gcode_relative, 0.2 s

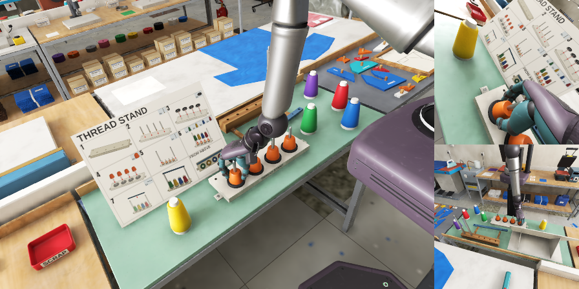R 435 262 53, 1 -1 -100, 76 65 0, 34, tips 15 19 125, 24 68 126, 6 69 125, -10 43 56, -22 41 51. Base. Camera -110 528 690, 71 -29 -64, -46 -88 -11

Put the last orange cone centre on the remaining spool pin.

G91 G1 X-0.6 Y0.4 Z5.6 A0.0 B0.0 C0.0 S43.2
M100 (thumb) -0.3 -5.7 0.1
M100 (index) 0.2 7.3 0.1
M100 (middle) 0.7 6.1 0.0
M100 (ring) 0.1 -0.7 1.1
